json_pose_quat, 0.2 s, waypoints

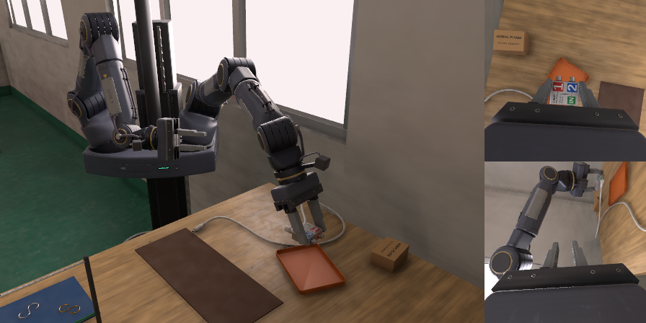R 433 223 212, 29 96 4, 22 -3 -97, 26. L 710 483 105, 33 32 -89, 71 -70 1, 54. Camera 1494 346 632, -91 -1 -41, -1 100 -2
{"right": {"position": [0.433, 0.223, 0.212], "rotation": [0.696, -0.693, 0.024, -0.186], "gripper": 0.026}, "left": {"position": [0.710, 0.483, 0.105], "rotation": [0.088, -0.896, -0.377, -0.220], "gripper": 0.054}}

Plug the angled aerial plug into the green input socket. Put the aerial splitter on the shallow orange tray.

{"left": {"position": [0.716, 0.487, 0.070], "rotation": [0.094, -0.893, -0.382, -0.218], "gripper": 0.044}}
